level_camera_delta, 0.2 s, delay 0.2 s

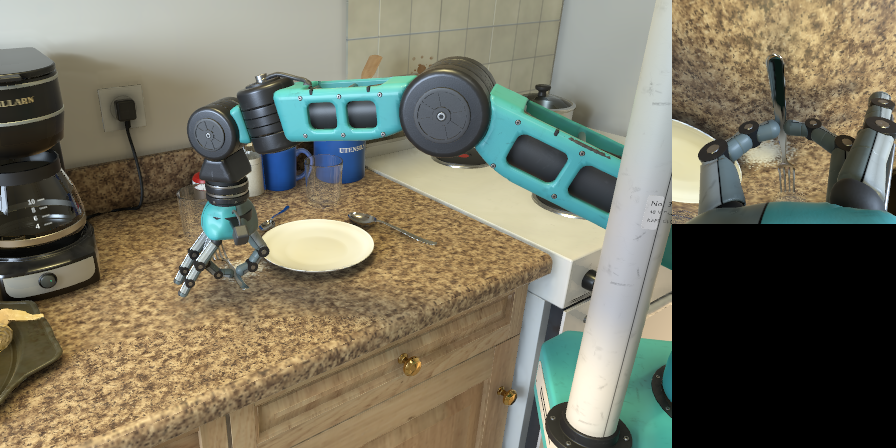R -151 443 762, 0 100 -2, -91 -1 -41, 3, tips 0 -11 108, 19 78 115, 0 6 109, -19 77 115. Camera 482, 0 42 91, 100 0 0

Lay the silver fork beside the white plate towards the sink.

R506532524502479499497t500503498i500500500m500495498r500500500
